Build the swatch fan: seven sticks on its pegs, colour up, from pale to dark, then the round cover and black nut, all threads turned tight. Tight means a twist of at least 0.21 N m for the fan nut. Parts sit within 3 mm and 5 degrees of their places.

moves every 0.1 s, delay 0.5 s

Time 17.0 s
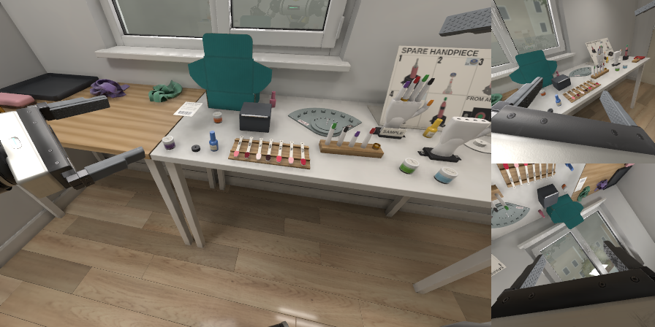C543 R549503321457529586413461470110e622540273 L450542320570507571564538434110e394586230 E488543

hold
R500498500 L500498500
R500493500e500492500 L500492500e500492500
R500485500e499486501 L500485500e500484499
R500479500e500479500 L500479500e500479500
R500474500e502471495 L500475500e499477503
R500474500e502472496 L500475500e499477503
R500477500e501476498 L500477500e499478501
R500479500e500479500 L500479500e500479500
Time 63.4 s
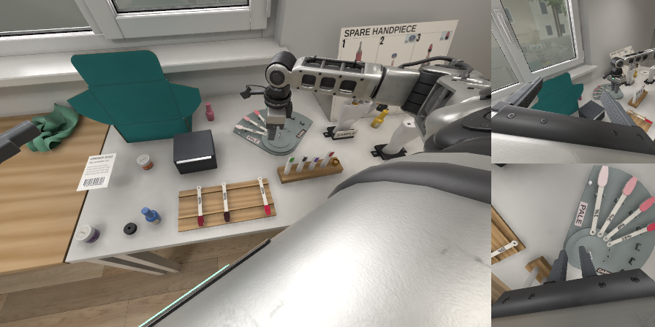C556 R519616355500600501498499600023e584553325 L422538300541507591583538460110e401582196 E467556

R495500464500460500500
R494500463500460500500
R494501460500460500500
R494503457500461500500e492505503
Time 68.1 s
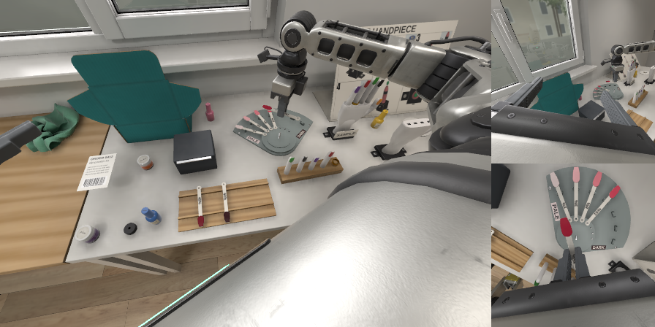C556 R527600366500600500554500584009e587547326 L422538300540507591583538460110e401582196 E467556

R506543523501536500500
R503541512501525499500
R501532504501513499500
R500517500501505500500
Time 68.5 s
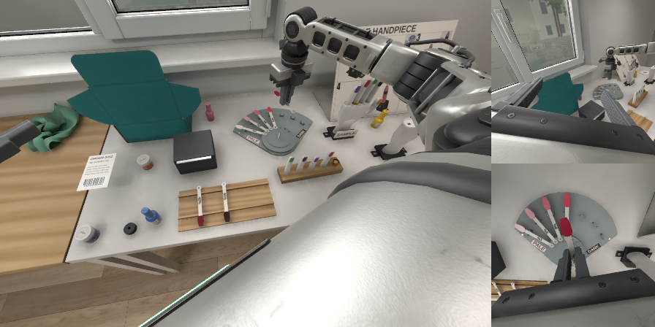C556 R532605383500600499593500536009e579550329 L422537300540507591583538460110e401582196 E467556

R500506500
hold
hold
R498502494
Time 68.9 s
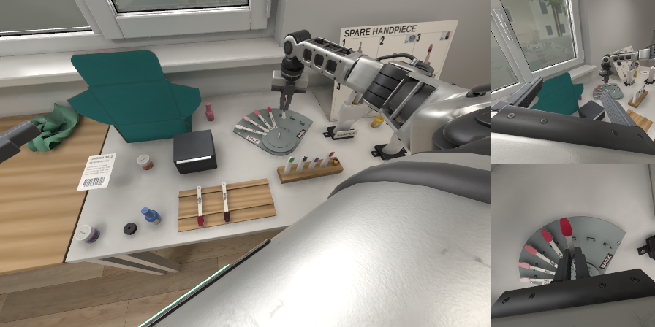C556 R534621393500600499599500486009e569557331 L422538300540507591583538460110e401582196 E467556

R497504489
R498504492
R498504497
R499504500
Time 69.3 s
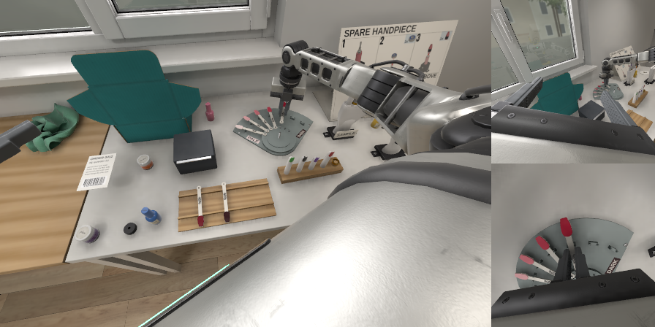C556 R534625394500600500598500481009e568558331 L422538300540507591583539460110e401582196 E467556

R500505500
R500505500
R500505500
hold
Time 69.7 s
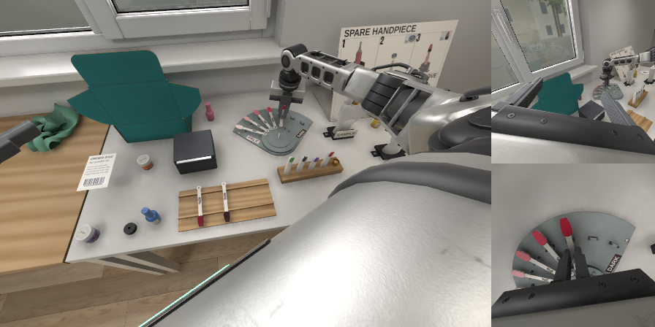C556 R534627391500600500598500481009e570559330 L422537300541507591583538460110e401582196 E467556

hold
hold
R500500500500500500514
hold
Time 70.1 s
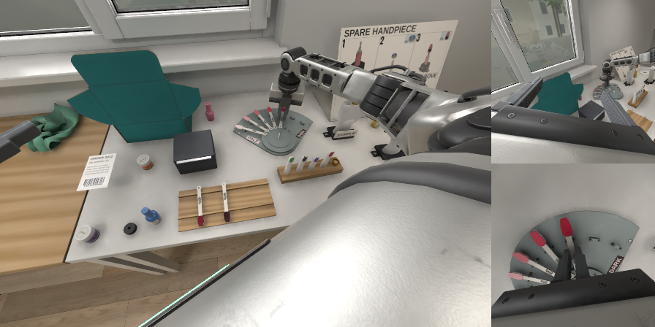C556 R533629391500600500598500481009e569560329 L422537300541507591583538460110e401582196 E467556

hold
hold
R500492500500499500500
R500479500500497500500
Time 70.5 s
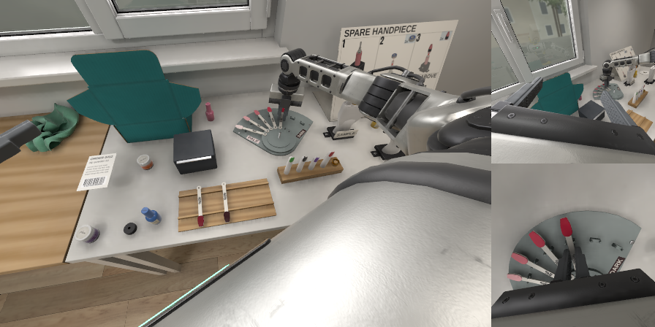C556 R533629391500600500598500481009e569560329 L422537300541507591583538460110e401582196 E467556

R497466497500490500500e511484503
R493456492500480500500
R488455484499472500500
R481460475499467500500
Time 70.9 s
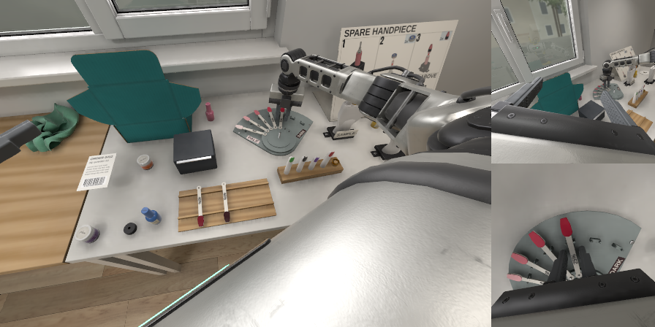C556 R533628390500600500598500482023e569560329 L422538300541507591583538460110e401582196 E467556

R475469468500463500500
R472478463500461500500
R470487461499460500500
R470493462499460500500
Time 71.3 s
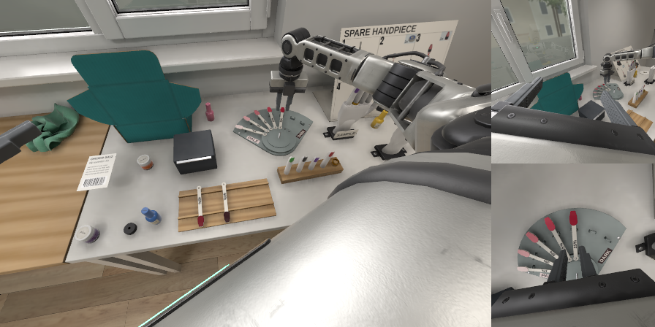C556 R531611387500600500600500509023e575553330 L422538300541507591583538460110e401582196 E467556

R470497462499460500500
R471499463500460500500
R472500463500459500500
R472500464499459500500
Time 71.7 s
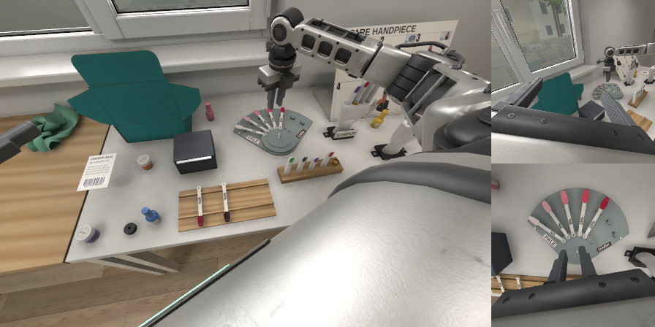C556 R521601374500600501583500556023e578551330 L422538300541507591583538460110e401582196 E467556

R472500465499460500500e484503506
R473500465499460500500
R473500464500460500500
R472500463500460501500
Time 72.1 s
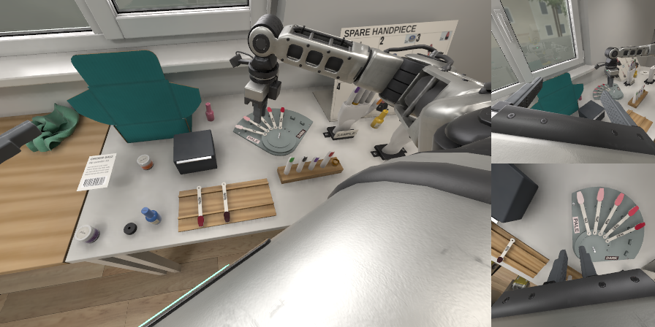C556 R508600357500600501536499593023e575552330 L422538300541507591583538460110e401582196 E467556

R472500463500460501500
R471500463499460500500
R470502462499460500500
R469504460500460500500
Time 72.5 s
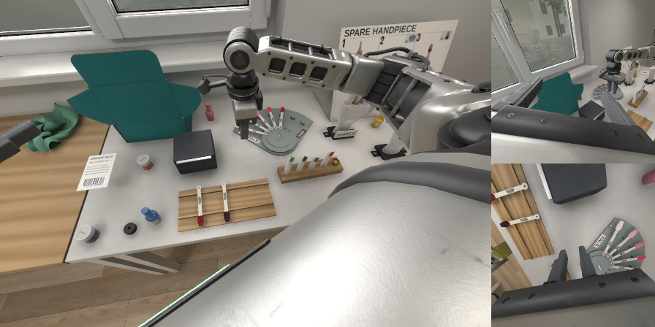C556 R496600342500600500476500597023e568554333 L422537300540507591583538460110e401582196 E467556

R470510460500460500500
R471517462500462500500
R475527467500465500500
R481538475500468501500
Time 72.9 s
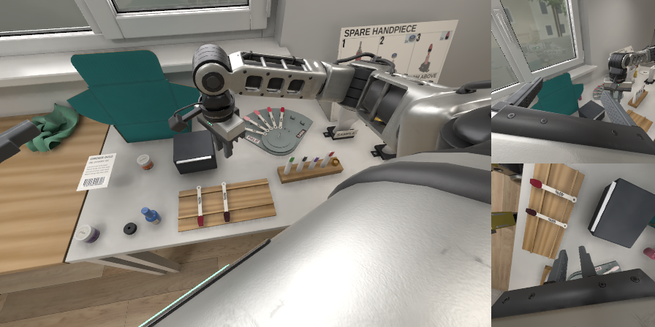C556 R484600325500600500425500566023e556557334 L422537300540507591583539460110e401582196 E467556

R488540485499476501500
R495535494499486500500
R499523499500493500500
R501510500
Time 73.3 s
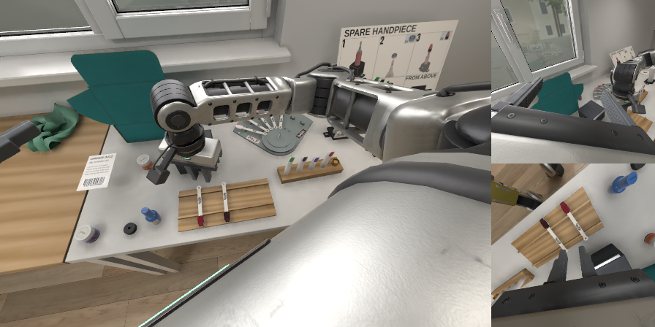C556 R471605308500600500401500513023e540560334 L422537300540507591583538460110e401582196 E467556

R500502500
hold
hold
R501508500
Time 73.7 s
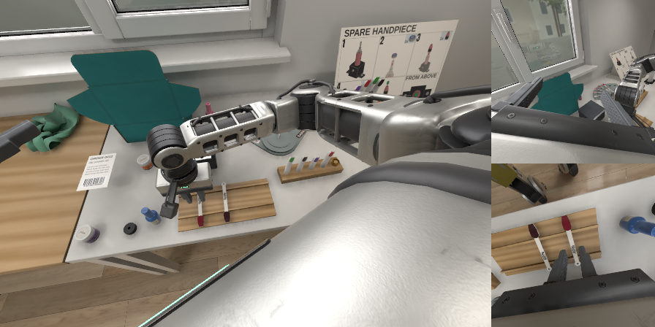C556 R467621303501600500402501482023e533565330 L422537300540507591583538460110e401582196 E467556

R501516500
R501517500
R500512500
R499506500
hold
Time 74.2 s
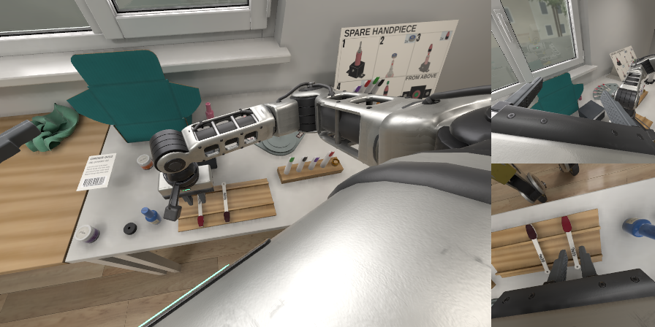C556 R467623303500600500402500481023e534567329 L422537300540507591583538460110e401582196 E467556

hold
R501500500500500500477
hold
hold
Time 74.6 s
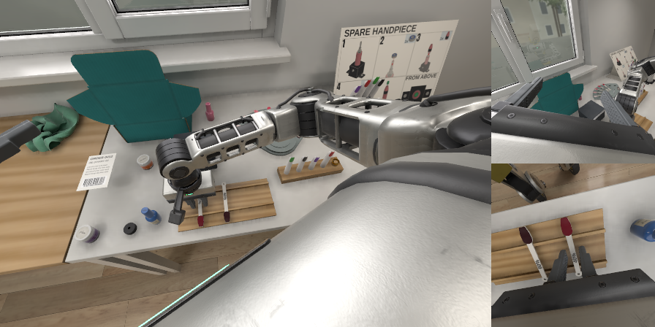C556 R467629303500600500402500481023e534569328 L422537300541507591583538460110e401582196 E467556

hold
hold
hold
R500487500500502500500
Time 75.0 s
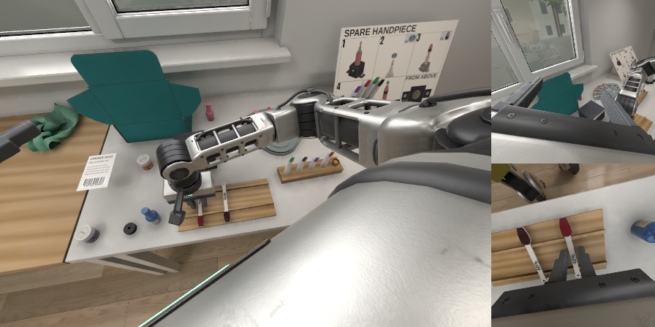C556 R467629303500600500402500481009e534569328 L422537300541507591583538460110e401582196 E467556

R501472501500506500500
R504459506500516500500
R509454511500525500500
R517457519500532500500
R524464526500536500500
R529474533500539500500e534486507
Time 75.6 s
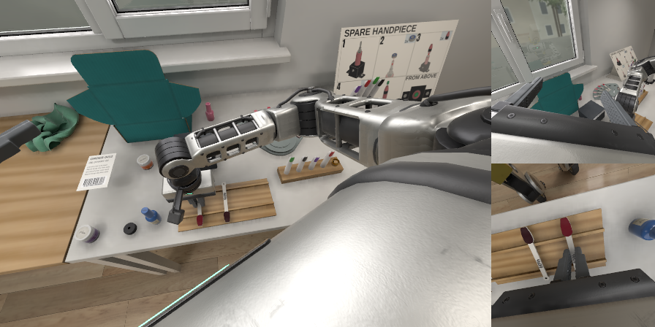C556 R467623303500600500401500485009e534567329 L422537300541507591583538460110e401582196 E467556

R532483536499540499500
R532490536499540499500
R531495535500540500500
R530498534501541500500
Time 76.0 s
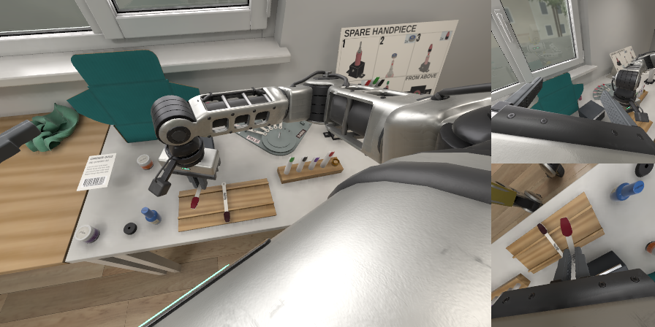C556 R472607309499600500403499523009e539563332 L422537300541507591583538460110e401582196 E467556

R530500534500541499500
R530500533500541499500
R529500533500540500500
R528500532500540500500
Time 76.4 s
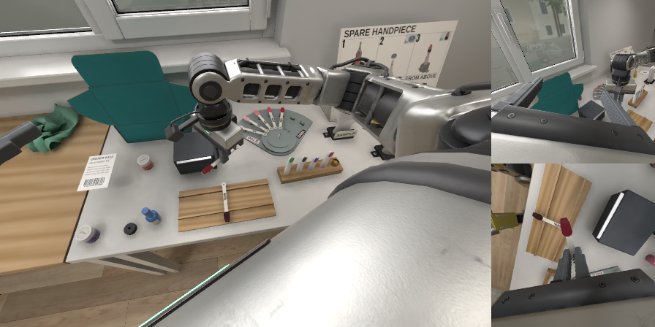C556 R486600324500600499433500574009e554558334 L422538300541507591583538460110e402582196 E467556

R528500532500540500500
R529501532501541499500
R529500533501541500500
R529500533500540500500
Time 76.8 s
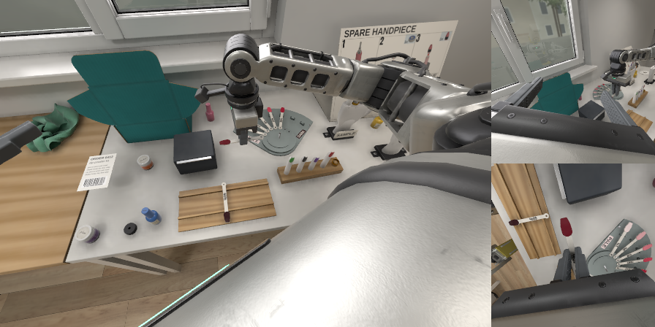C556 R500600341500600500495500600009e571555331 L422538300541507591583538460110e402582196 E467556

R530500533500540500500
R530501534500540500500
R531502535500540500500
R532505536500541499500e503495500
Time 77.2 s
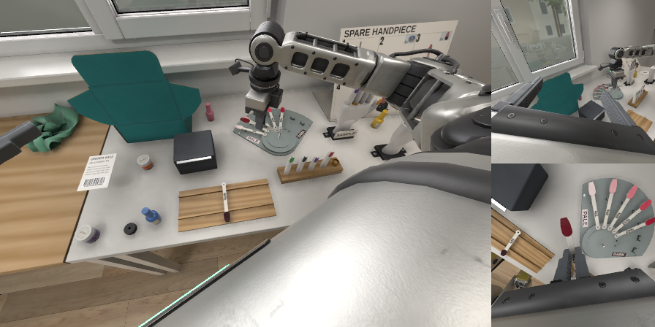C556 R511600353500600500547500588009e578553329 L422538300541507591583538460110e401582196 E467556

R532509537501540499500
R531518536501539500500
R529527532500538500500
R522537525500534500500
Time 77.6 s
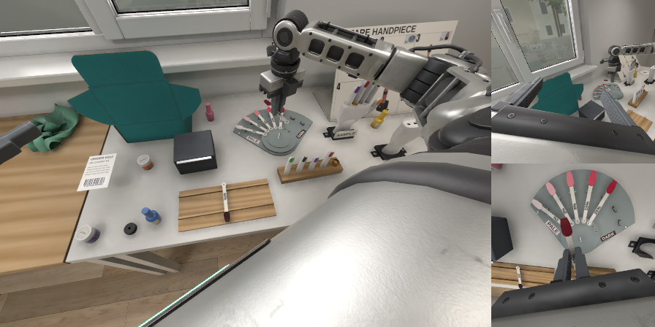C556 R524600368499600499589501545009e583550327 L422538300541507591583538460110e402582196 E467556

R514543517501529499500
R507540509501520499500
R502531502501511500500
R499517500
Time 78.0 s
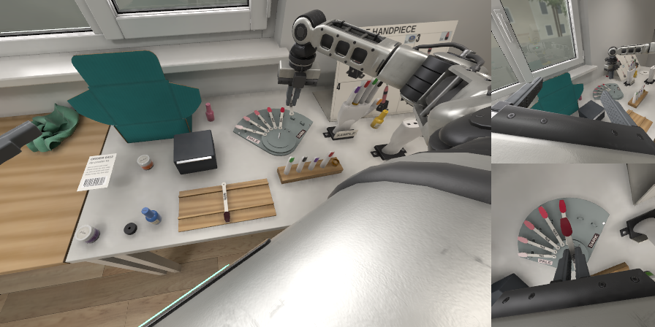C556 R538606384499600499599500486009e583550327 L422538300540507591583538460110e401582196 E467556

hold
hold
hold
R500500500
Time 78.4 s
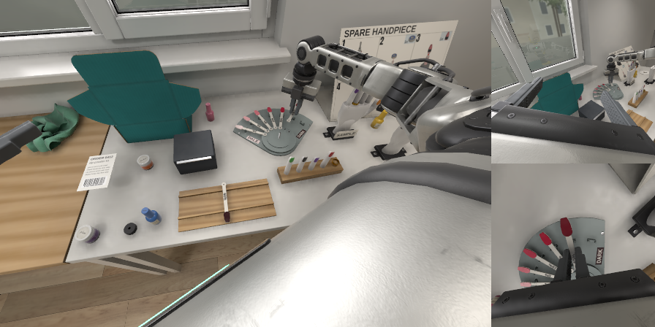C556 R544623390500600500587500450009e578556327 L422538300540507591583538460110e401582196 E467556

R499500499
R496502495
R494504491
R496505493
R499504498
R500504500
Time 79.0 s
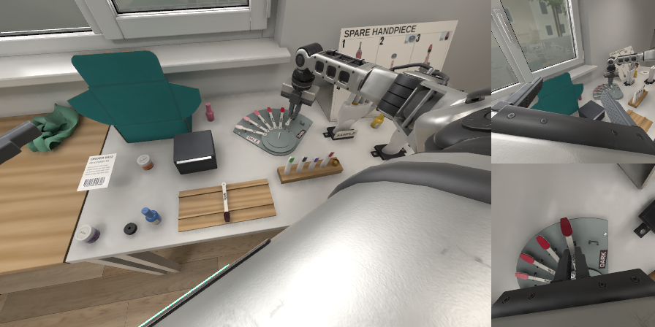C556 R543625390500600500586500449009e577558327 L422538300540507591583538460110e401582196 E467556

R500505500
R500505500
R500505500
hold
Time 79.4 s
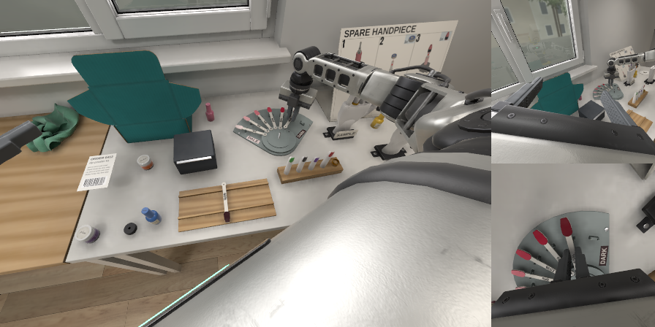C556 R542627387500600500586500449009e578559326 L422538300541507591583538460110e401582196 E467556

hold
hold
R500500500500500500514
hold
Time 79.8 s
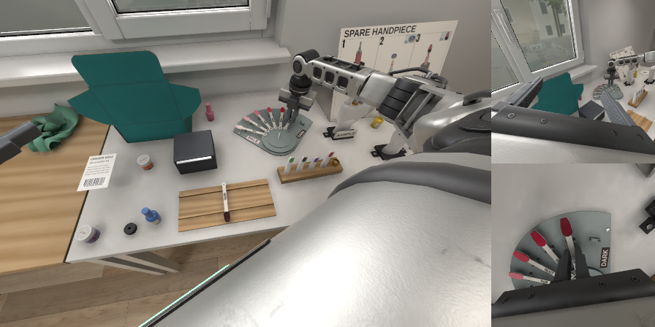C556 R542629388500600500586500449009e577559326 L422538300541507591583538460110e401582196 E467556

hold
hold
R500492500500499500500
R499479500500496500500
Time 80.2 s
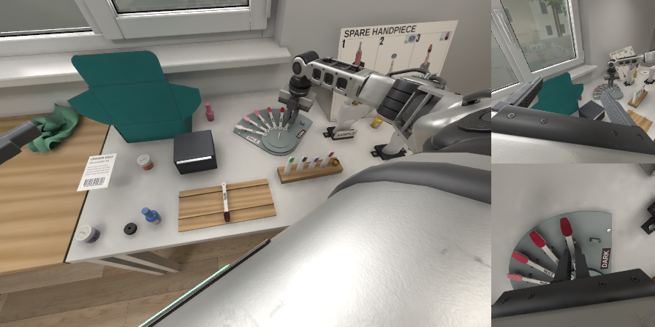C556 R542629387500600500586500449009e577560326 L422538300541507591583538460110e401582196 E467556

R494471492500487500500
R486471480500473500500e515485499
R479479470499463500500
R476490466499459500500
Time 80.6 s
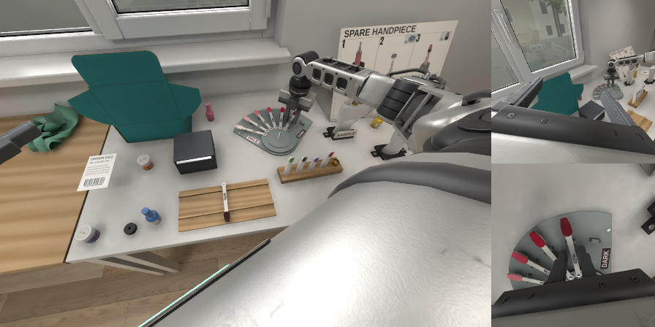C556 R542629387500600500586500449023e577560326 L422538300541507591583538460110e401582196 E467556

R476498466500458500500
R478500468500459500500
R478500469499459500500
R479500470499459500500
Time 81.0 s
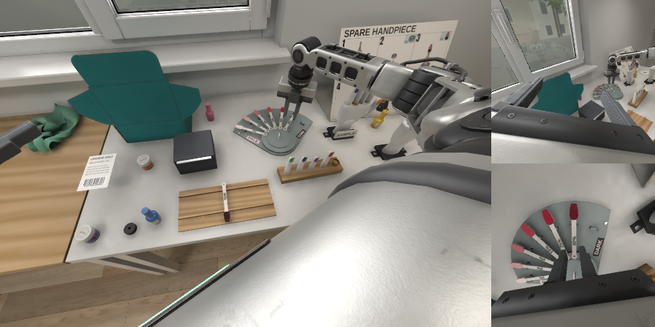C556 R538618382500600501597500476023e582555326 L422538300541507591583538460110e401582196 E467556

R480500471500459500500
R481501472500459500500
R481501473499459500500
R480500473499459500500
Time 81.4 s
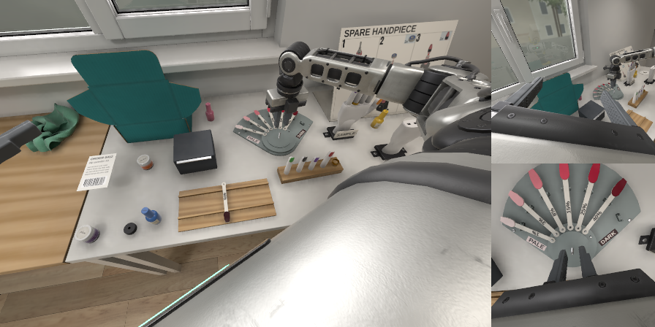C556 R528616367500600500593500537023e585553324 L422538300541507591583538460110e401582196 E467556

R480499474500459500500
R481500474500459501500
R481500473499459500500e491501505
R481500473500459500500
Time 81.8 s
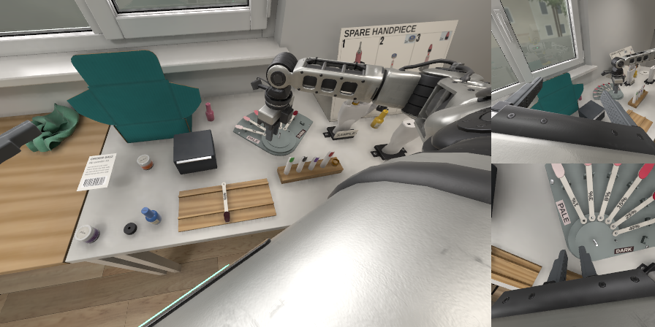C556 R518616353500600500547500588023e584555324 L422538300541507591583538460110e401582196 E467556

R480500472500459500500
R481500471500459500500
R480499472500459500500
R479500471499459500500
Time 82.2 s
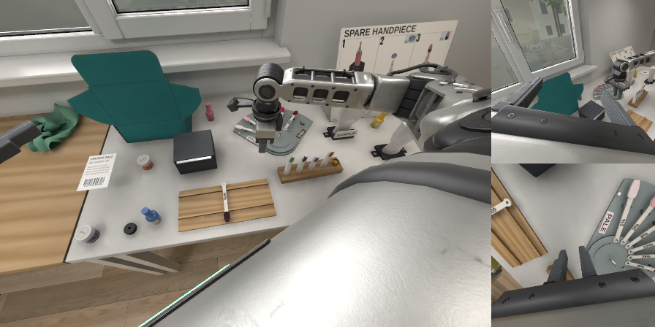C556 R511616343500600500495500600023e581556325 L422538300541507591583538460110e401582196 E467556

R478500469499459500500
R477500467500459501500
R475501465500459500500
R473502463500460500500
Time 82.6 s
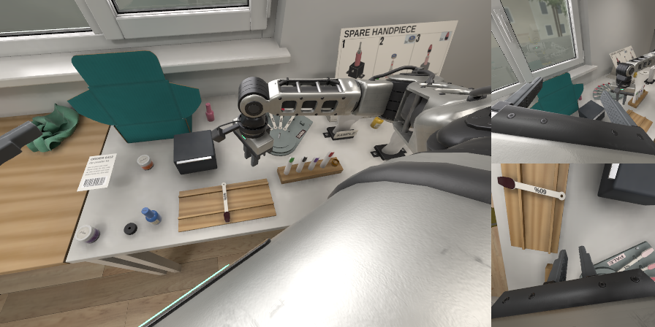C556 R502616331500600500438500578023e575558328 L422538300540507591583538460110e402582196 E467556

R478508469500467500500
R488518482500479500500
R496519493499490500500
R499510498
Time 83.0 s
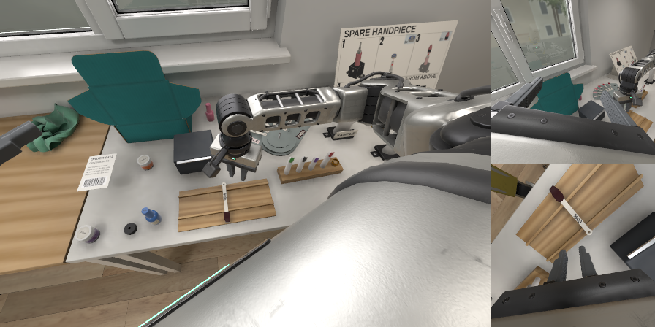C556 R491617315500600500402500520023e561563330 L422538300540507591583538460110e401582196 E467556

R499502500500500501500
R500500500
hold
R500505500
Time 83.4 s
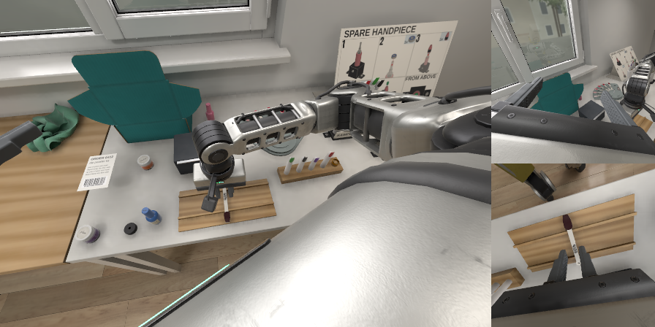C556 R485622306501600500401501485023e553566330 L422538300540507591583538460110e402582196 E467556

R499513500
R499516500
R500514500
R500509500
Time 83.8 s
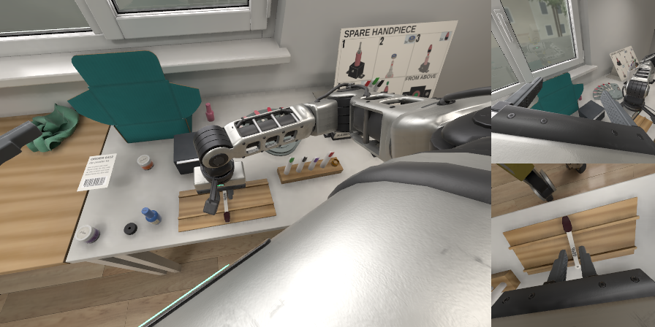C556 R485623306500600500401500484023e553567330 L422538300541507591583538460110e402582196 E467556

R500504500
hold
R500500500500500500477
hold
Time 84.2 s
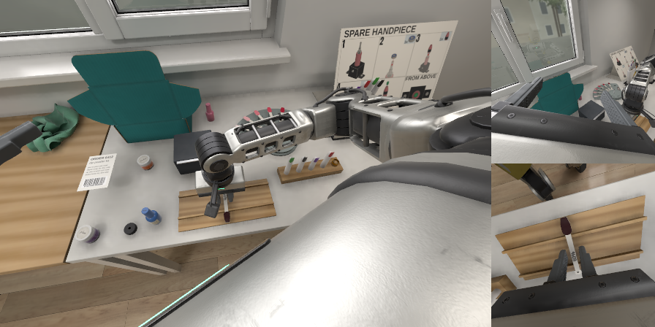C556 R485628306500600500401500484023e553568329 L422538300540507591583538460110e402582196 E467556

hold
hold
hold
hold
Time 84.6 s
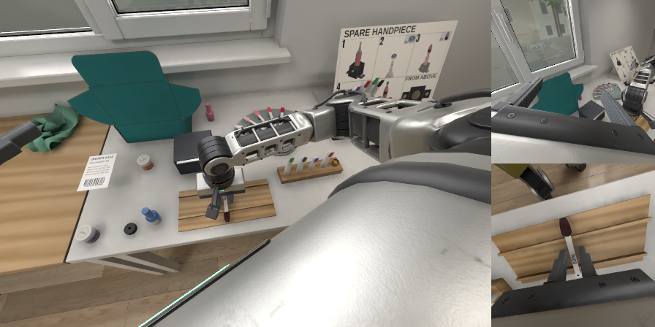C556 R485630306500600500401500484023e553569328 L422538300541507591583538460110e402582196 E467556

R501486501500503500500
R502472503500509500500
R510469513500521500500
R520474523500534499500
R526484529500540499500
R527494530500541500500
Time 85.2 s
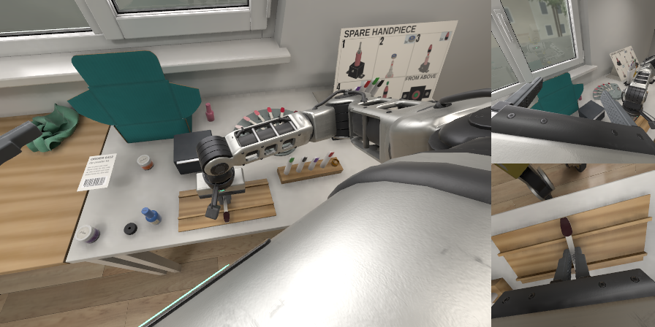C556 R485629306500600500401500485009e553569328 L422538300541507591583538460110e402582196 E467556

R526499529500541500500
R525501528500542500500
R523501527500542500500
R522500526500541500500
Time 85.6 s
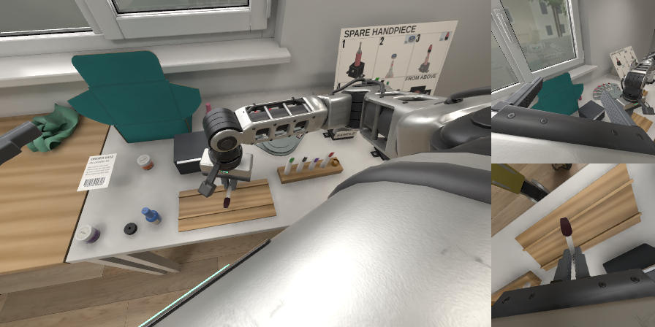C556 R492617315500600500405500530009e562564330 L422538300541507591583538460110e402582196 E467556

R522500525500541499500
R522500525500541499500e517489496
R521500524500541500500
R520500525501541500500
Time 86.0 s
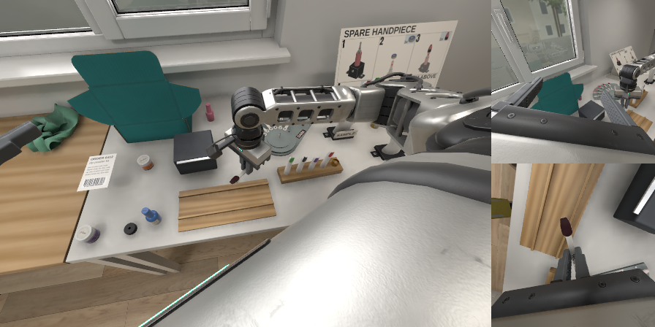C556 R503616327500600500441500580009e575560327 L422538300541507591583538460110e402582196 E467556

R521500524501541500500
R521500524500542500500
R521500524500542500500
R520501523500541500500
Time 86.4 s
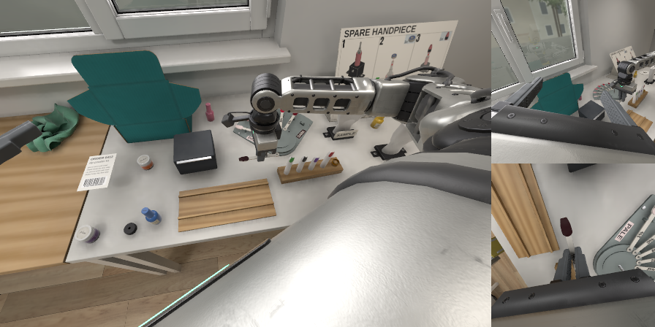C556 R512616338500600500498500600009e583556324 L422538300541507591583538460110e401582196 E467556

R521500524500541500500
R521500524500541500500
R522500525500541500500
R522500526500542500500
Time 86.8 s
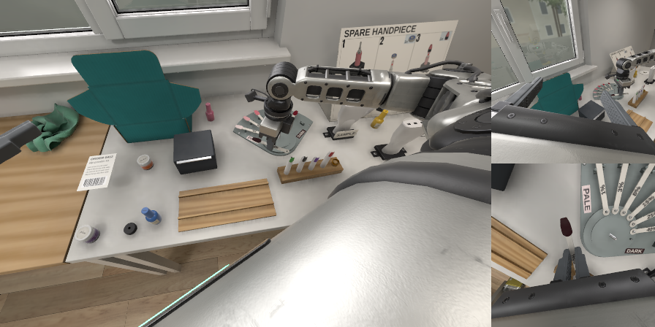C556 R521616348500600500557500582009e588553322 L422538300541507591583539460110e401582196 E467556

R523500527500542499500
R524500527500541499500
R524500528501541500500
R526501530501541500500e498498503
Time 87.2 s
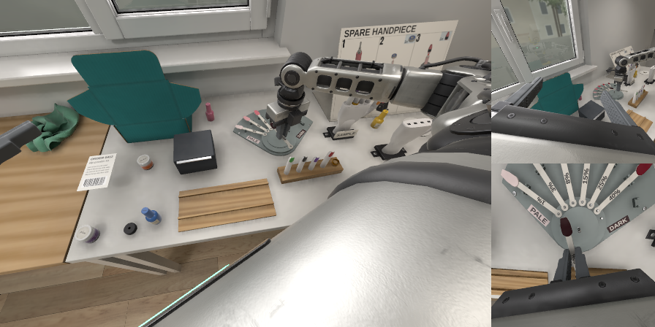C556 R529616358500600500591500540009e590551321 L422538300541507591583538460110e401582196 E467556

R527506532500540500500e494501505
R526511530500538500500
R517519519500528499500
R507523509501516499500
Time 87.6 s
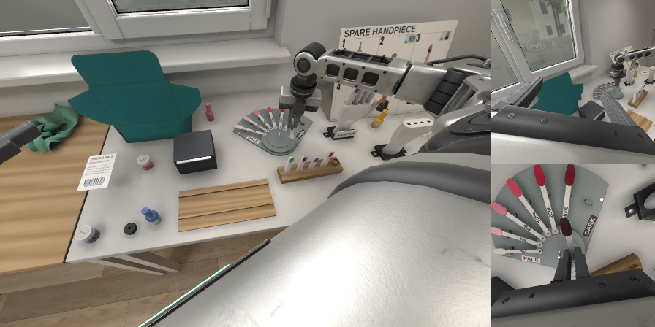C556 R539616369500600499598500479009e591551321 L422538300541507591583538460110e401582196 E467556

R501517502
R500506500500501500500
R500500500500500500500
hold
